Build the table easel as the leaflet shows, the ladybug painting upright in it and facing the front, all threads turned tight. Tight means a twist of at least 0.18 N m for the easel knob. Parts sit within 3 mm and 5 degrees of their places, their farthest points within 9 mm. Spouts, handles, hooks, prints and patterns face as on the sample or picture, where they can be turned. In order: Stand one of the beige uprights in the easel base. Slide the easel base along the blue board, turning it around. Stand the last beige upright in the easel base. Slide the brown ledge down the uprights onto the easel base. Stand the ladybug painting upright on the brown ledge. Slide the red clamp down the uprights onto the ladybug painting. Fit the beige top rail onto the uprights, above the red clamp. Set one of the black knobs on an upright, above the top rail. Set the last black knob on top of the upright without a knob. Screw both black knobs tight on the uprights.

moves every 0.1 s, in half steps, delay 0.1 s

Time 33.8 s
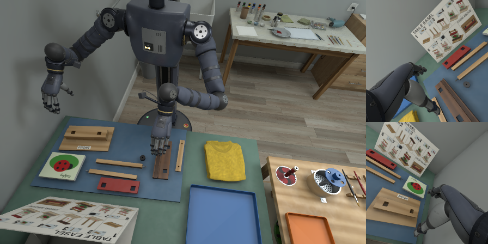C552 R370664399500600500477500403096t515488623i521606624m504606625r487607622l472604602e353659486 L482670353500600500523500597096t515512623i521394624m504394625r487393622l472396602e553660407

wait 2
Li501500500r500511501l500502501
Li502500500m501500500r500542494l502524507
Li502500500m502500500r502564467l506554496
Lr503551448l507561468
Lr502524456l504538454
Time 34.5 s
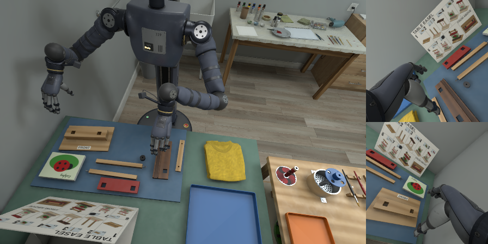C552 R370664399500600500477500403096t515488623i521606624m504606625r487607622l472604602e353659486 L482670353500600500523500597096t515512623i523395624m505394625r488437614l474422609e553660407

Lr501504479l502512463
Ll500500483
Lr500499495l501500494
hold
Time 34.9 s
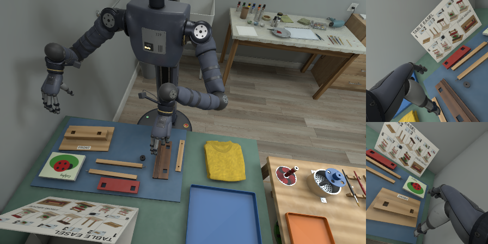C552 R370664399500600500477500403096t515488623i521606624m504606625r487607622l472604602e353659486 L482670353500600500523500597096t515512623i523394624m506394625r490461571l479461562e553660407

Ri501500500r500489501l500498501 Lr500500498
Ri502500500m501500500r500458494l502476507 Lr500500499
Rm502500500r502437467l506446496
Rm502500500r503449447l507439468
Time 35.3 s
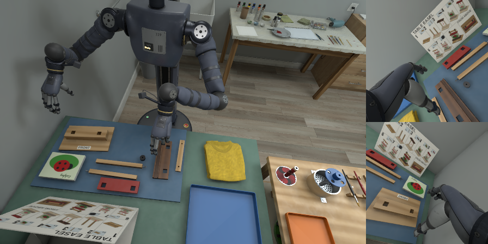C552 R370664399500600500477500403096t515488623i522605624m504606625r487591622l472598605e353659486 L482670353500600500523500597096t515512623i523394624m506394625r490460567l479461559e553660407

Ri501500500r502476456l505461455
Rr501496479l501489465
Rl500501483
Rt500501500i500499500m500499500r500501495
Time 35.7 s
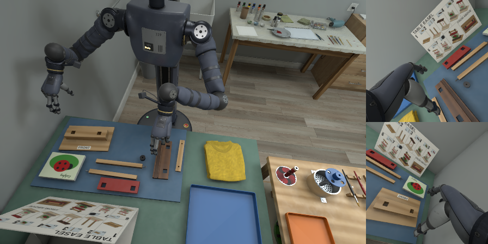C552 R370664399500600500477500403096t515488623i524605624m506606625r490539571l478538566e353659486 L482670353500600500523500597096t515512623i523394624m506394625r490460566l479461559e553660407

R510512485t500509501i500488501m500491500l501500497
R527532461500498500500t500511501i500485501m500488500
R541546437500496500500t500515501i500487500m500488500
R548552424500496500500t500512500i500489500m500488500
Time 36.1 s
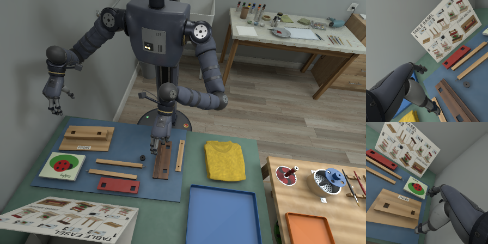C552 R372667395500600500477500403086t515495624i524595626m506599625r490540566l479539560e355661483 L482670354500600500523500597096t515512623i523394624m506394625r490460566l479461559e553660407

R551556422500496500500t500513500i500488500m500488500
R551556422498496501500t500513500i500487500m500488500
R551554422t500513500i500488500m500488500
R551554422498498501500t500510500i500495500m500489500
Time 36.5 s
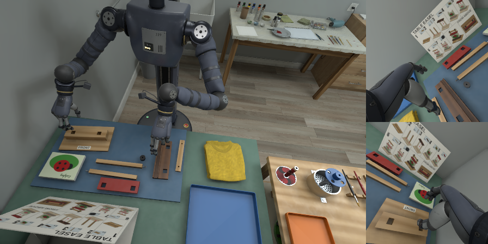C552 R384680377500600501481501402052t515513624i524578625m506582625r490540566l479539560e366668467 L482670353500600500523500597096t515512623i523394624m506394625r490460566l479461559e553660407

R552554420500496500500t500502500i500496500m500495500
R552554420t500502500i500499500m500496500
R550554421497496499500t500502500i500497500l500500499
R550556423t501512498i500493499m500493498r500500498l500500498
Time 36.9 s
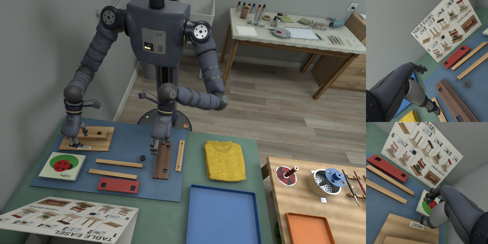C552 R394690362500600501483501402040t515519624i524573625m506574625r490540566l479539560e375669457 L482670353500600500523500597096t515512623i523394624m506394625r490460566l479461559e553660407

R550558423498496501500t500504499i500498499m500498499r500500499l500500499
R549562426t500499500i500502500m500501500r500500501l500500501
R543564436497498499500r500500501l500500501
R533566451497498499500
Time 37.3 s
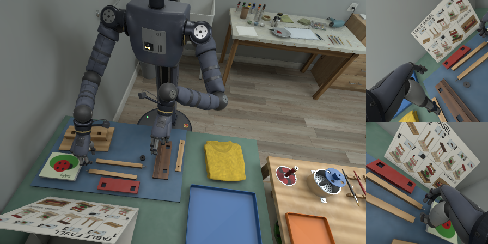C552 R404702345500600501486501401031t515525624i524570625m506571624r490540565l479539559e387669445 L482670353500600500523500597096t515512623i523394624m506394625r490460566l479461559e553660407

R518550470
R505522488
R499504498
R498500501500498500500
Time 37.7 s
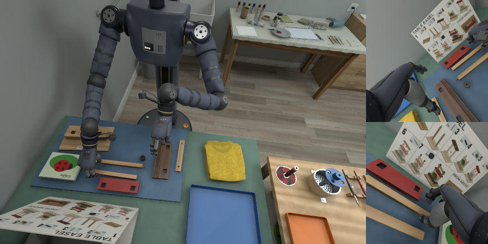C552 R409712338500600500487500401036t515522624i524572625m506572625r490540566l478539560e394668440 L482670353500600500523500597096t515512623i523394624m506394625r490460566l479461559e553660407

hold
R500500500
hold
R500514500
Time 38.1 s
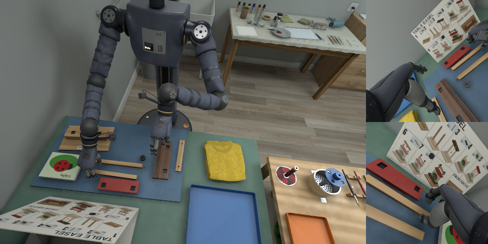C552 R409712338500600500488500401036t515522624i524572625m506572625r490540566l478539560e394668440 L482670353500600500523500597096t515512623i523394624m506394625r490460566l479461559e553660407

R500538500499502498500
R501550502
R501546502
R500530500
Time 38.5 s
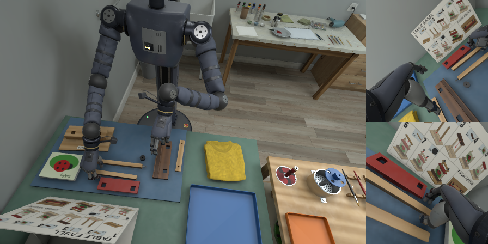C552 R409720338501600500487500401036t515522624i524572625m506572625r490540566l478539560e395669441 L482670353500600500523500597096t515512623i523394624m506394625r490460566l479461559e553660407

R500514500
hold
hold
Rt500501500
Rt500509500i500491500m500491500
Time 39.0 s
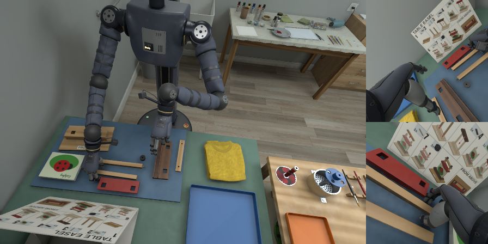C552 R409723338501600500487500401036t515522624i524572625m506572625r490540566l478539560e396669441 L482670353500600500523500597096t515512623i523394624m506394625r490460566l479461559e553660407

Rt500512500i500489500m500489500
Rt500511500i500488500m500488500
Rt500503499i500498499m500498499
Rt501515495i499494498m500494497r500500498l500500498
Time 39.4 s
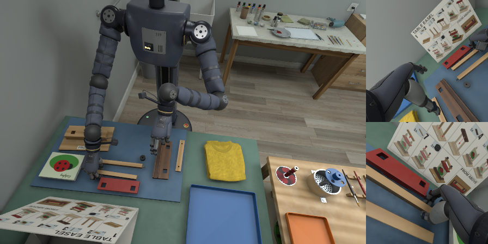C552 R409723338501600500487500401017t515530625i524562626m506562626r490540566l478539560e396669441 L482670353500600500523500597096t515512623i523394624m506394625r490460566l479461559e553660407

Rt503529487i498487494m500488493r500500497l501500497
Rt504535483i497483493m499484492r500500497
Rt504533484r500500497l501501497
R500476500t504533484i497482493m499483492r500500497
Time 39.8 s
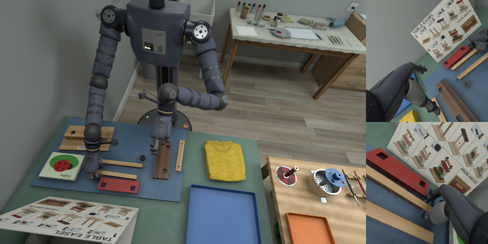C552 R409723338501600500487500401014t515534623i523562625m506563624r490540563l479539557e396669441 L482670353500600500523500597096t515512623i523394624m506394625r490460566l479461559e553660407

R500440500i498481493r500500497l500500498
R501410502499500503500r500500497l500500498
R498398505499500507500l500500498
R487402518502498517500t505533484r500501497l500501498
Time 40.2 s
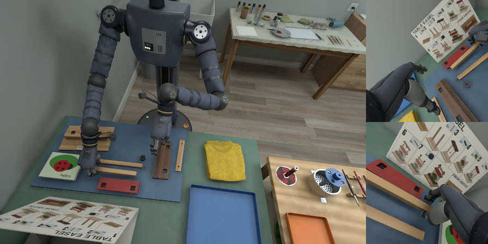C552 R409709338499600499487499401014t515534623i524562625m507563624r490540560l479540554e394668441 L482670353500600500523500597096t515512623i523394624m506394625r490460566l479461559e553660407

R473414535504496528500e461484503
R460428549503496535500
R455436556502496538500i496482493r500501499l500501498
R453442561504496537500
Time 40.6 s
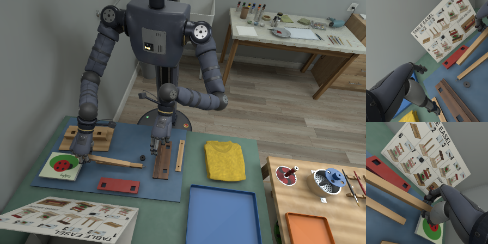C552 R402692346478598500489498401014t515534623i525562625m507563624r490541557l478541552e386665441 L482670353500600500523500597096t515512623i523394624m506394625r490460566l479461559e553660407

R452446562504498537500
R450450563505498538500r499501499
R448452564505496538500
R446452565505496538500
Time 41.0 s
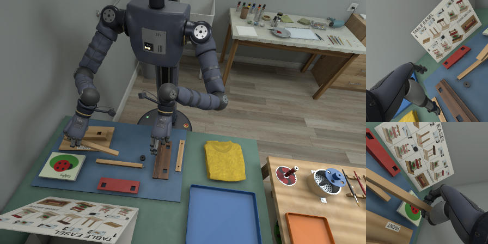C552 R391679359452588501492497400014t515534623i523562625m507563624r490542556l478542551e377663447 L482670353500600500523500597096t515512623i523394624m506394625r490460566l479461559e553660407

R445454566504498537500
R446458568502498538500
R444462569503496539500
R444464569505496538500e444470548
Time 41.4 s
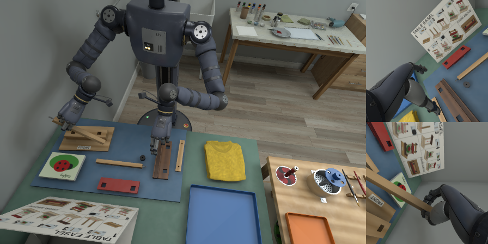C552 R378669374430571501496497400014t515534623i523562625m507563624r490542556l478542551e366660454 L482670353500600500523500597096t515512623i523394624m506394625r490460566l479461559e553660407

R442466570504498537500e444466553
R445480563504498537500
R453498557504498537500
R468506538504498528500
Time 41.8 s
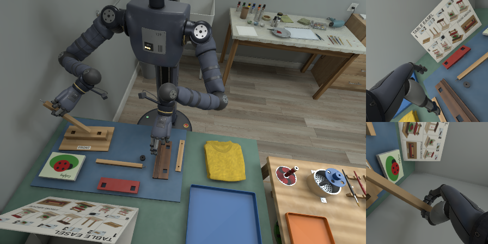C552 R366663388413549500499498400014t515534623i523562625m507563624r490542556l478542551e354654466 L482670353500600500523500597096t515512623i523394624m506394625r490460566l479461559e553660407

hold
R499500503499500503500
R502500499
hold
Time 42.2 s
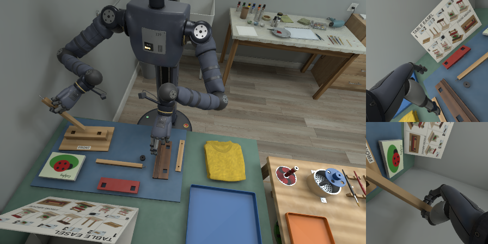C552 R363663391409541500500499400014t515534623i523562625m507562624r490542556l478542551e351652471 L482670353500600500523500597096t515512623i523394624m506394625r490460566l479461559e553660407

Rt505533484r500501500l501499501
Rl502498503
hold
Rt505533484m498483492l501497503
Rl501498502
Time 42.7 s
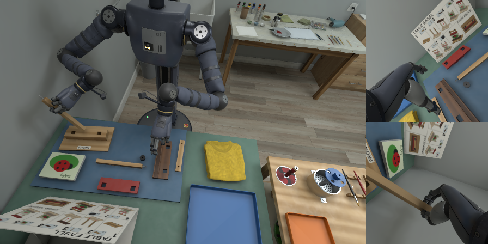C552 R363663391409541500499499400014t515534623i523562625m507562624r490543557l479540553e351652471 L482670353500600500523500597096t515512623i523394624m506394625r490460566l479461559e553660407

hold
hold
hold
hold
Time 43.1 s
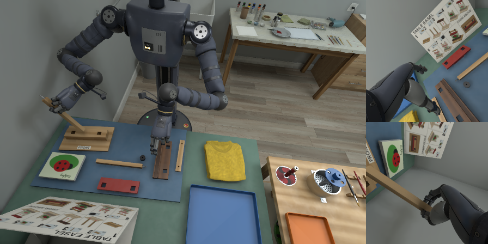C552 R363663391409541500499499400014t516533623i523562625m506562624r490543557l479538554e351652471 L482670353500600500523500597096t515512623i523394624m506394625r490460566l479461559e553660407

hold
R500508500503500514500
R500518500504498529500
R503520501505498534500
R503520501505498534500
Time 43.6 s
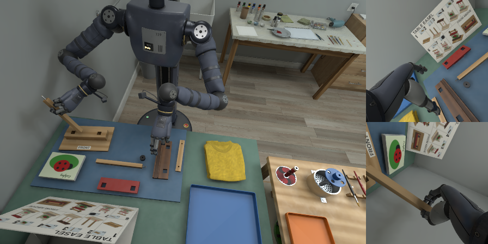C552 R363665391404529500500501400014t516533623i523562625m506562624r490543557l479538554e352653471 L482670353500600500523500597096t515512623i523394624m506394625r490460566l479461559e553660407

R503520501505498534500
R500520500504498532500
R500512500502500521500
hold
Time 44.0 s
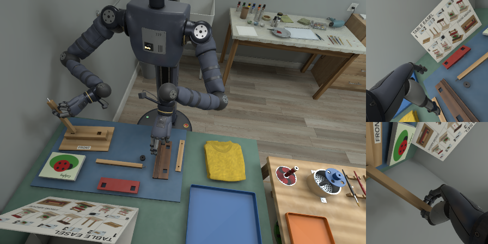C552 R363669391400505499501504400014t516533623i523562625m506562624r490543557l479538554e354656470 L482670353500600500523500597096t515512623i523394624m506394625r490460566l479461559e553660407

hold
hold
R500502500
R497504499
R498508501500502500500
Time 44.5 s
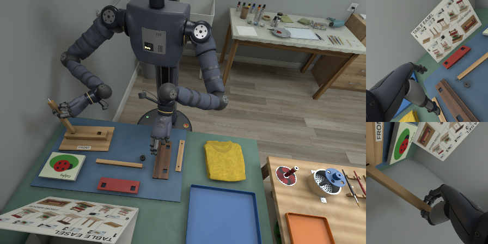C552 R363669391400504500500504400014t516533623i523562625m506562624r490543557l479538554e355656470 L482670353500600500523500597096t515512623i523394624m506394625r490460566l479461559e553660407

R500510500
R502512499500500500500
R500514500
hold
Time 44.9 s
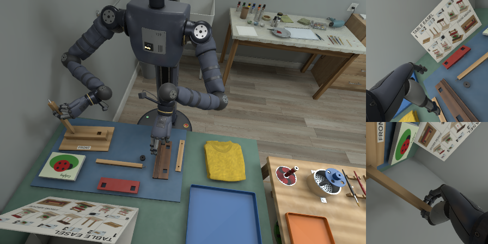C552 R363670391400504501500504400014t516533623i523562625m506562624r490543557l479538554e355657470 L482670353500600500523500597096t515512623i523394624m506394625r490460566l479461559e553660407

hold
R500508500
hold
Rt502517495i501498500m501499500r500497509l499501505
R498518501t502520494i500491497m500492497r500498507l500502503
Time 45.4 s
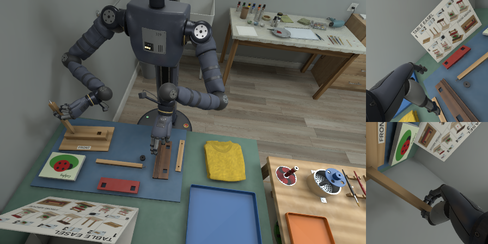C552 R363671391400503500500503400014t515533623i523562625m506562624r490543557l479538554e355657470 L483670353500600500523500597096t515512623i523394624m506394625r490460566l479461559e553660407

R498528501t504532486i498483494m500485493r500499503l500502500e502502499
R499532503t507536482i497479491m499480490r500500497l501501497
R499534503t509537482i497479492r500500497
R498538501m499481491r500501497l500501498
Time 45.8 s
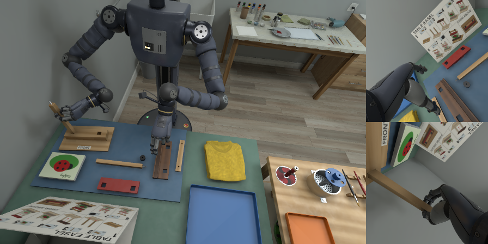C552 R363674391400503500500503400014t511534624i523563625m506563625r490541561l479540555e356657470 L483670354500600500523500597096t515512623i523394624m506394625r490460566l479461559e553660407

R498538501t510537481r500501497l500501498
R500540500t511538481l500501498
R501538502
R501528502r500501498l500501498
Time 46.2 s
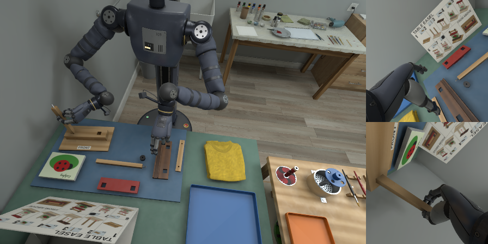C552 R363680391400503500500503400014t512534624i524563625m507563625r490542558l478541553e357659470 L483670354500600500523500597096t515512623i523394624m506394625r490460566l479461559e553660407

R499522503t508538481i497481492m498482491
hold
hold
R498522501
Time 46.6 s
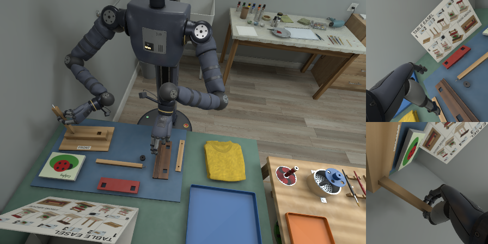C552 R363681391400503500500502400014t508534624i523563625m504562625r490542556l478542551e357660470 L483670354500600500523500597096t515512623i523394624m506394625r490460566l479461559e553660407

R498526501
hold
hold
hold
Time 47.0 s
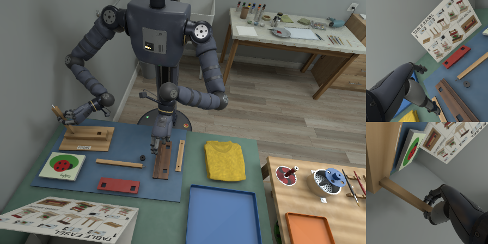C552 R363681391400503500500502400014t506534623i523562625m504563625r490542556l478542551e358660470 L483670354500600500523500597096t515512623i523394624m506394625r490460566l479461559e553660407

R501522502t507520493i499490497m501491496
Rt501500500i500500501m500499500
R501518502t500499500i500501500m500501500
Rt500498500i500502500m499503500
Rt500498499i500503499m500504499
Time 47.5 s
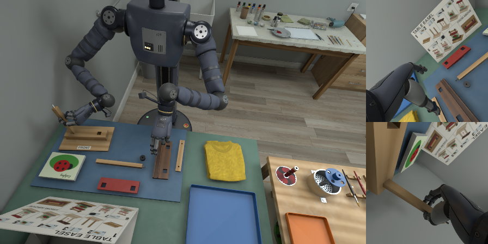C552 R363684391400504500500504400018t506531624i523564626m504564625r490542556l478542551e358661471 L482670353500600500523500597096t515512623i523394624m506394625r490460566l479461559e553660407

R505500502t503491500i500508500m500508500r500499502l500499501
R534498500t506483501i500516500m501516501r500497503l500500503
R562498501499500498500t507477501i501522500m502522501r500499506l500499503
R568494500500496487500t505475500i501525499m502526500r500499504l501497504
